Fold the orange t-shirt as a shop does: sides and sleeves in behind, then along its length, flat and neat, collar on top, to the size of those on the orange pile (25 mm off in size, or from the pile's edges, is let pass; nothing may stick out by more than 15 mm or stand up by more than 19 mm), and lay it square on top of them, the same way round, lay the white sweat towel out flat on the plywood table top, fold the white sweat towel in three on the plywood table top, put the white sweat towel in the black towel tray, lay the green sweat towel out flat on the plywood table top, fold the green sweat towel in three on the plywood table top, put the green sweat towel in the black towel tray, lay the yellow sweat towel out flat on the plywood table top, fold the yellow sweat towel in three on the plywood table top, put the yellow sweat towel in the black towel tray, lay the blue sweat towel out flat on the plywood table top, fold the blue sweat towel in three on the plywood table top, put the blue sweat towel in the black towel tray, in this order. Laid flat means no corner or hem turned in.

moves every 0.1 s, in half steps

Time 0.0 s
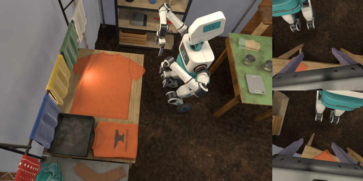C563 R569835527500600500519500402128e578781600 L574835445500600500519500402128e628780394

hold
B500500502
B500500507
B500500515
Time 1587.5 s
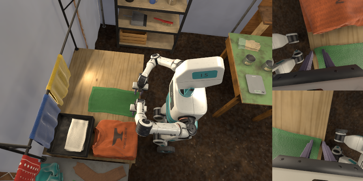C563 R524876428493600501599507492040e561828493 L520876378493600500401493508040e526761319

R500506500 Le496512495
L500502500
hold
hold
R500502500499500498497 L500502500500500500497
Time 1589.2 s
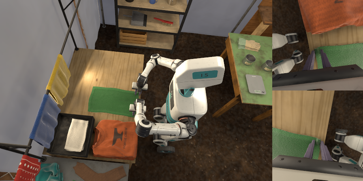C563 R523876428493600500599507492026e561828493 L519876378493600500401493507026e526763318

R494504500
R496504500500500500497 L496506500499500498497
R494506500 L496506500
R496506500499500498497 L496506500500500500497
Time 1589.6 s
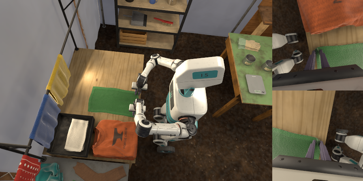C563 R522876428492600501599508492019e561828493 L518876378493600500401493507019e526763318

R494506500 L494506500
R496506501500500500497 L496506500500500500497
R494506500 L494508500
R496506501502500499497 L496506500499502498497
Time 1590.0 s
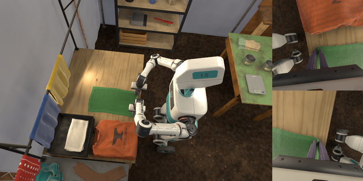C563 R522876428492600500599508492014e560827493 L518876378492600500401492507013e526763318

hold
R498506501499500498497 L499508498499500498497
hold
L502508499500500500497
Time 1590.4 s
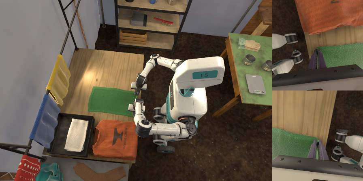C563 R521876428493600500599507492011e560827492 L517876378493600500401493508006e526763318

hold
R500508500500500500497
R500508500500500500506
hold
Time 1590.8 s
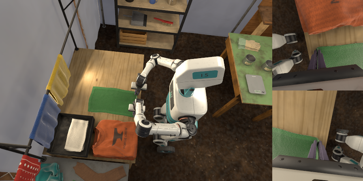C563 R521876428492600500599508492010e560827492 L517876378492600501401492508004e526763318

L502508499499500498506
hold
hold
R498498501500500496500 L499498498500500496500
R496488501 L499490498500500494500
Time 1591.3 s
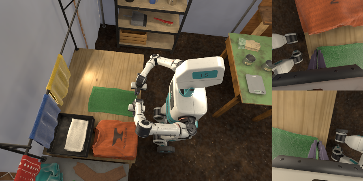C563 R521875428494600501600506492010e560827492 L517875378494600501400494507005e526763318

R494478502500500496500 L496480500500500494506
R494472502500500494500 L494472502500500494500
R493468503500500494500e478474498 L493466503500500494500
R491466504499500492500e475462503 L493466503499500492500
